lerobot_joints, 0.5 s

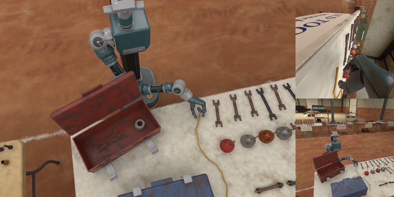R joints 38 -16 -59 83 -3 -57 -36, 545 319 773, 83 -3 -56, 4 100 1, 17, tips 15 25 124, 15 69 125, 6 44 74, -10 40 66, -21 39 60. Torso joints 527. Camera 847 -57 1959, -38 8 -92, 23 97 -1
{"j1.pos": 38.4, "j2.pos": -15.7, "j3.pos": -58.9, "j4.pos": 83.0, "j5.pos": -3.2, "j6.pos": -57.3, "j7.pos": -35.9, "grip.pos": 18, "thumb_x.pos": 14.9, "thumb_y.pos": 24.5, "thumb_z.pos": 124.5, "index_x.pos": 15.3, "index_y.pos": 69.3, "index_z.pos": 125.3, "middle_x.pos": 6.3, "middle_y.pos": 43.6, "middle_z.pos": 74.0, "ring_x.pos": -9.9, "ring_y.pos": 39.9, "ring_z.pos": 66.1, "little_x.pos": -21.4, "little_y.pos": 39.1, "little_z.pos": 59.6, "t1.pos": 527.2}

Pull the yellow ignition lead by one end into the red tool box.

{"j1.pos": 38.2, "j2.pos": -16.0, "j3.pos": -58.4, "j4.pos": 83.2, "j5.pos": -3.3, "j6.pos": -57.7, "j7.pos": -36.4, "grip.pos": 18, "thumb_x.pos": 14.8, "thumb_y.pos": 24.3, "thumb_z.pos": 124.5, "index_x.pos": 15.1, "index_y.pos": 69.6, "index_z.pos": 125.4, "middle_x.pos": 6.2, "middle_y.pos": 43.5, "middle_z.pos": 74.0, "ring_x.pos": -9.9, "ring_y.pos": 40.0, "ring_z.pos": 65.3, "little_x.pos": -21.1, "little_y.pos": 39.0, "little_z.pos": 59.0, "t1.pos": 511.1}
